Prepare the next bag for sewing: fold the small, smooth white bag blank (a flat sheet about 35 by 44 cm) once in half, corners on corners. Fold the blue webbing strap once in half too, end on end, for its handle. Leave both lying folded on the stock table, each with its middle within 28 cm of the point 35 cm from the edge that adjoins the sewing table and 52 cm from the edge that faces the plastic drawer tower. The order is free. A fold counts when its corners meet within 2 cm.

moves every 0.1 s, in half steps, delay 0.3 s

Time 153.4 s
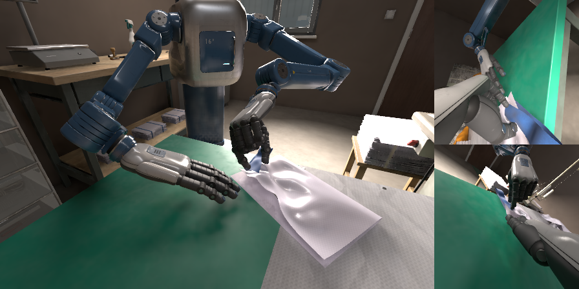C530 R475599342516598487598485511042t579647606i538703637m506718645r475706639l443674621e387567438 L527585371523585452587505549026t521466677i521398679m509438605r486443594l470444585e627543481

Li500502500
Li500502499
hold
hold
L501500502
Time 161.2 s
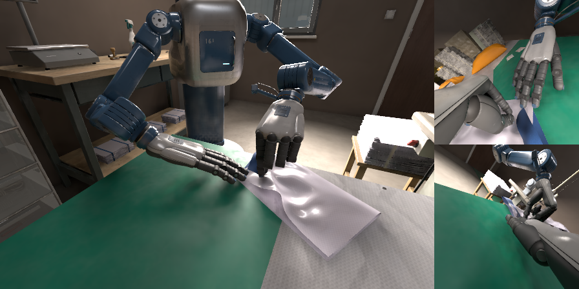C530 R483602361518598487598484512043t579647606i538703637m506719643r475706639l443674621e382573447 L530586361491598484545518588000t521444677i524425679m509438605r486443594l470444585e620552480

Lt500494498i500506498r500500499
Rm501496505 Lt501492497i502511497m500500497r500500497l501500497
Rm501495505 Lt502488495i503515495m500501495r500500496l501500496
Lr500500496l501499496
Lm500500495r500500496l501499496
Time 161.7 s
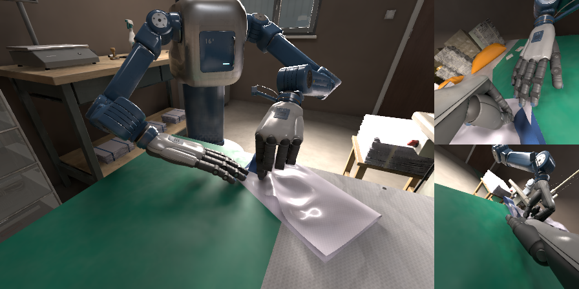C530 R483601361518598487598484511043t579647606i538703637m506719644r475706639l443674621e382573447 L530587361491598485545518588000t521442678i523425679m509438605r486443594l470444585e620552480

Lt501486496i501512496m500500495r500500496l501499496
Lt501486496m500500496r500499496
Rm500495506 Lm500500496r500499496l500499497
Lm500500496r499499496l500500497
Lm500500496r499499496l500499497
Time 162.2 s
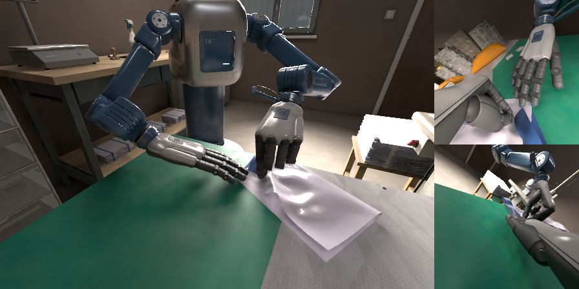C530 R483601361518597487598484511042t579647606i538703637m506719644r475706639l443674621e382574447 L530587361491598485545518588000t521444677i524428678m509439598r486443587l470443579e620552480

Lm500499496r499499497l500499497
Rm501494506 Lr500498498l500499498
Lm500498498r500498498l500499498
Lm500498499
Lr499498499
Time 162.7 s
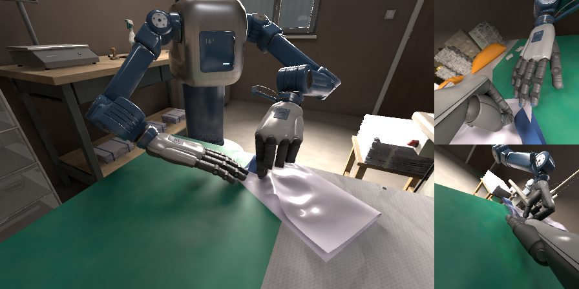C530 R483601361518597487598484511042t579647606i538703637m506718644r475706639l443674621e382574447 L530587361491598485545518588000t521443677i524428678m509438591r486442581l470442574e619552480

Rm501494507
hold
hold
hold
hold
hold
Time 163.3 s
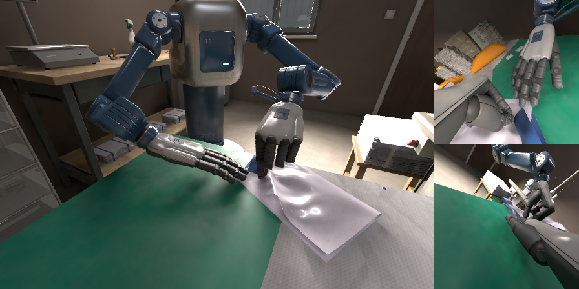C530 R483601361518597487598483511042t579647606i538703637m506718645r475706639l443674621e382574447 L530587361491598485545518588000t521443677i524428678m509436589r485439580l469441572e619552480

hold
hold
hold
hold
hold
hold
hold
Rm501494507
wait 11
Rm500493506
hold
hold
hold
Rm501494507
hold
hold
Rm501495507
hold
hold
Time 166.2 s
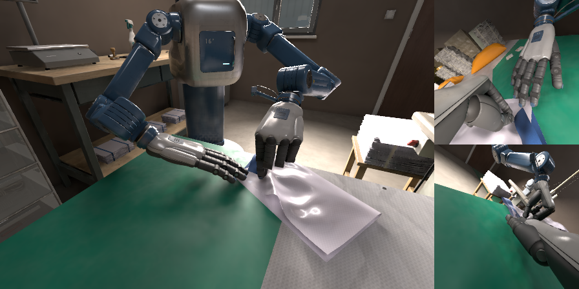C530 R483601361518597487598483512042t579647606i538703637m506717645r475706639l443674621e382574447 L530587361491598485545518588000t521443677i524428678m509436589r485439580l469441572e619552480

hold
Rm501495505
hold
hold
hold
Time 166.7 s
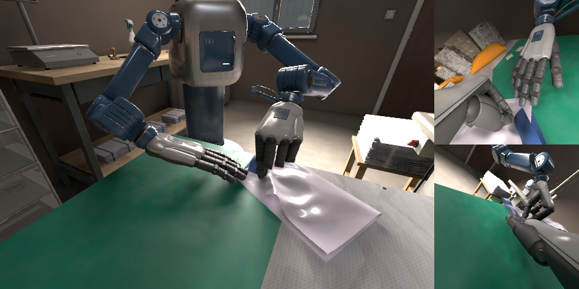C530 R483601361519597487598483511042t579647606i538703637m506717646r475706639l443674621e381574448 L530587361491598485545518588000t521443677i524428678m509436589r485439580l469441572e619552480

Rm500495505
hold
hold
Rm501495505
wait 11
R499506503 L503496503
R499510503 L505492507
R499510503m501495506 L508494514
L510496520
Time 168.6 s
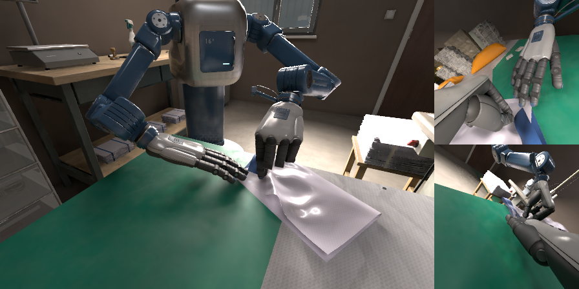C530 R483601361518597487598483511042t579647606i538703637m506718644r475706639l443674621e382574447 L530587361491598485545518588000t521443677i524428678m509436589r485439580l469441572e619552480

Rm501494508 L515498526
L518498529
Rm501493508 L517500532
Rm501492508 L514500531
L516500530
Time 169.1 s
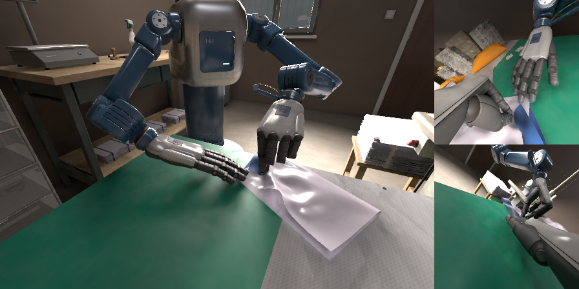C530 R483602361519597487598482511043t579647606i538703637m506719643r475706639l443674621e381574448 L532587364491598484545518588000t521443677i524428678m509436589r485439580l469441572e622553483

Rm501492509 L517500528
Rm501492509 L515498526
L511498523e515494511
Rm501491509 L507500517
Rm501491510 L506500509
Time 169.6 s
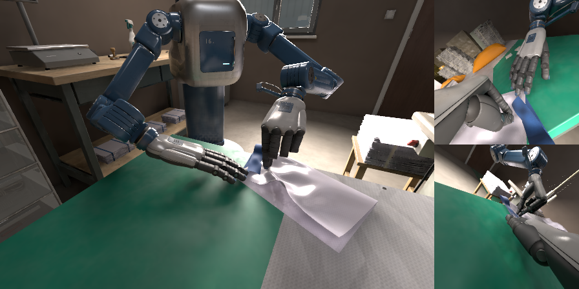C530 R483602361519597487598482512043t579647606i538703637m506719643r475706639l443674621e382574448 L537587372491598484545518588000t521443677i524428678m509436589r485439580l469441572e628554489

hold
Rm501491510 L501498502
hold
hold
hold
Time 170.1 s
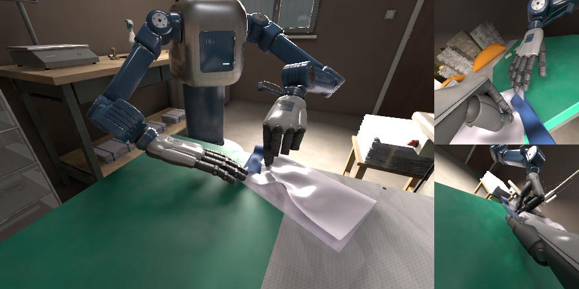C530 R483602361520597487598482512042t579647606i538703637m506718644r475706639l443674621e382574448 L538587375491598485545518588000t521443677i524428678m509436589r485439580l469441572e630553492

hold
Rm501490510
hold
hold
hold
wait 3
